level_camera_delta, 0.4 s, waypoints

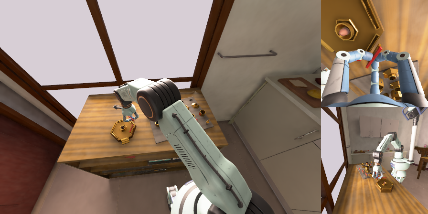R -209 657 438, 0 100 -1, 63 1 78, 2, tips 0 -13 132, 7 5 131, -5 4 131. Base. Head -6 50. Camera 715, 0 77 64, 100 0 0

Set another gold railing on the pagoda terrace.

R488505494500502501498t500510494i490493492m510493491 B500500500
